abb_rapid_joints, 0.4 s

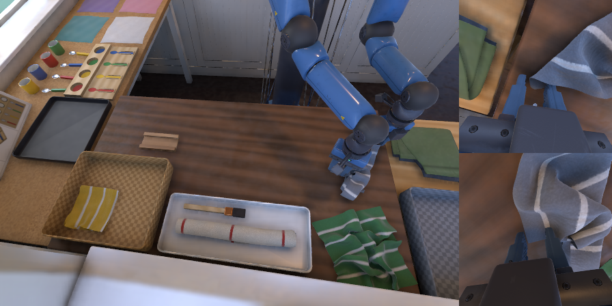R joints -36 39 44 0 -83 -118, 538 118 841, 0 0 -100, 44 90 0, 30. L joints 7 -2 104 0 -102 6, 419 258 841, 0 0 -100, 23 -97 0, 30. Torso joints 736. Base. Camera 895 -154 1540, -47 -12 -87, -13 99 -6
T_ROB_R: MoveAbsJ [-36.0,38.9,44.0,0.1,-83.1,-117.9], vmax, fine, tool0;
T_ROB_R: g_MoveTo 29.7;
T_ROB_L: MoveAbsJ [7.1,-2.3,104.1,0.1,-101.6,6.3], vmax, fine, tool0;
T_ROB_L: g_MoveTo 29.5;
Set_torso [735.9];
Set_base [0.0,0.0,0.0];

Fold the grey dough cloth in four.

T_ROB_R: MoveAbsJ [-36.0,39.3,42.3,0.0,-81.7,-118.0], vmax, fine, tool0;
T_ROB_L: MoveAbsJ [7.1,-2.5,103.3,0.1,-100.5,6.2], vmax, fine, tool0;
Set_base [0.0,0.2,0.0];
